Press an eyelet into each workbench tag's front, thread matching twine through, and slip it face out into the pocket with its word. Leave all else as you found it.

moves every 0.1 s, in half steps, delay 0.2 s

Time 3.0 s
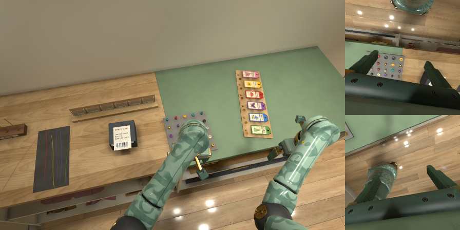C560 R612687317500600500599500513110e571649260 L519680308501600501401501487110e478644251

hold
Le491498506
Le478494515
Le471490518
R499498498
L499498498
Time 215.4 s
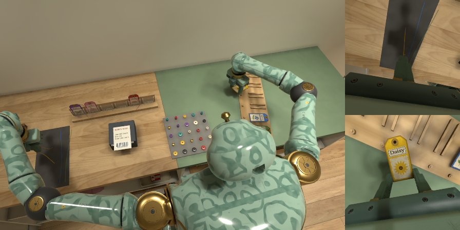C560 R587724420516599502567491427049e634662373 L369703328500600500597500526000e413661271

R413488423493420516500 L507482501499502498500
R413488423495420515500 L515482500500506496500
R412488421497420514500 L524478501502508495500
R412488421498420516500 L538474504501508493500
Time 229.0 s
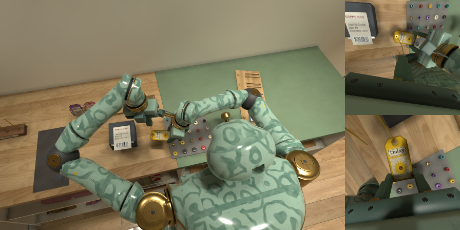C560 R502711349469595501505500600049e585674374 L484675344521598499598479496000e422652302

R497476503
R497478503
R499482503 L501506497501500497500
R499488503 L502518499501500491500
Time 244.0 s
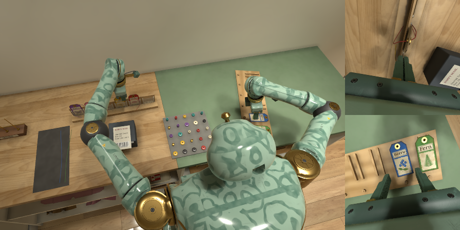C560 R609722387531595498494500400059e658673359 L446713398500600501522501403001e439660326

L500504500498500501500
L500500500500500500500
hold
hold
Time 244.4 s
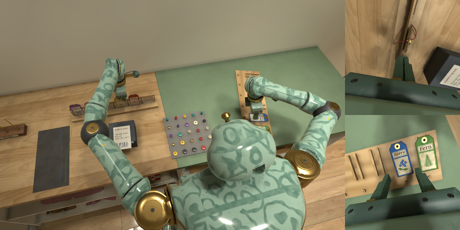C560 R609722387531595498494500400059e658673359 L446713399500600500522500403001e439660326

hold
L499500498500500500514
hold
hold
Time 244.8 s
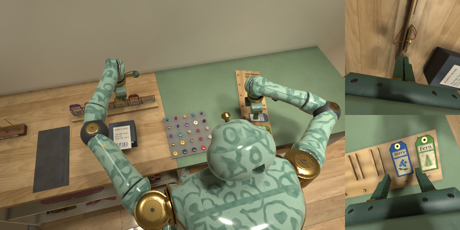C560 R609722387531595498494500400059e658673359 L446714398500600501522501403015e439660326

hold
L502496499
L500488500
L500478500
L501462497
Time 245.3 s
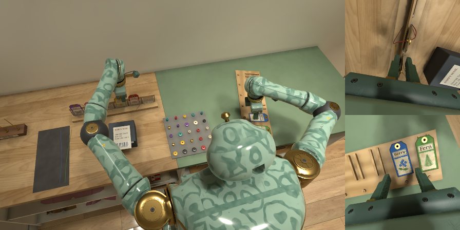C560 R609722387531595498494500400059e658673359 L446713399500600501522501403015e439660326

L499452496
L484460481498490501500
L464476463498476501505
L441488439500460500500
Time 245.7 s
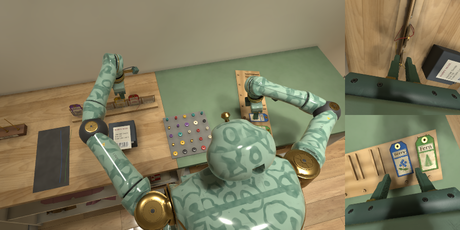C560 R610722387531595498494500400059e658673359 L445705397499600500525500403015e439655325

L426492422502450499504
L418494412499444498500
L415498411499442498503
L416500413498442501500
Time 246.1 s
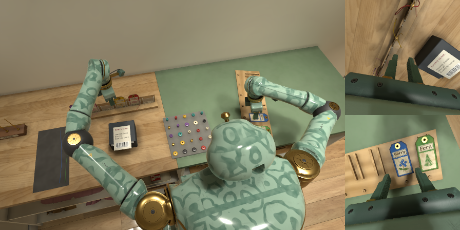C560 R609722387531595498494500400059e658673359 L430703382500600501556501417023e426655310

L416500413498442501503
L415498411500442500500
L415498411500442500504
L415500411499442498500
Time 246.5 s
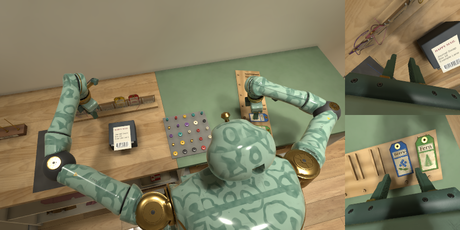C560 R609722387531595498494500400059e658673359 L415703367500600500582500443029e419657297

L415500411497442499503
L413500412498442501500
L416504413498442501503
L422518417500446500500
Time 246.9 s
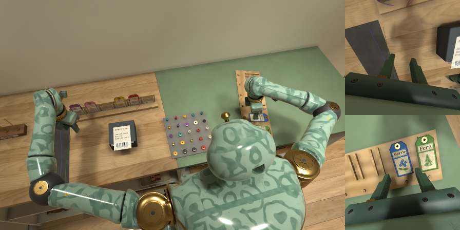C560 R609722387531595498494500400059e658673359 L394703346500600500599500487036e413659277

L430534427500452500500
L451544448498466501500
L474544472499482503500
L490526491
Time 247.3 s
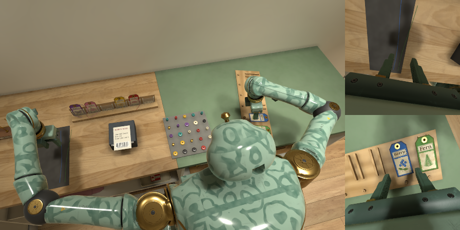C560 R609722387531595498494500400059e658673359 L380710331501600500598499522039e413663267

L499508496
L502498499500500500500
hold
L500502500500500500470
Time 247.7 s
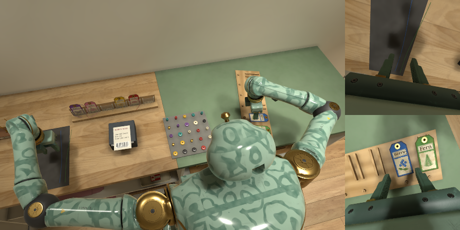C560 R609722387531595498494500400059e658673359 L378713330500600500597500524039e413664266

R501512497500494500500 L498518501
R502526495500490500500 L498536501
R501534493500492500500 L500554500
R500534496500494500500 L500564500
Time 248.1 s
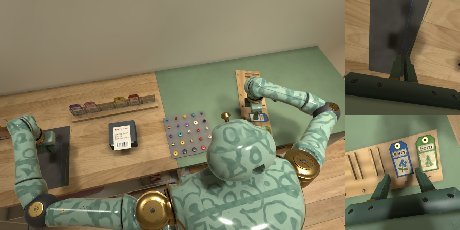C560 R610725387531595499498500400059e659675358 L378717330500600500597500524009e413665267

R501532497 L500566500
R501526497 L500562500
R499518498 L500548500
R500512500 L499534498
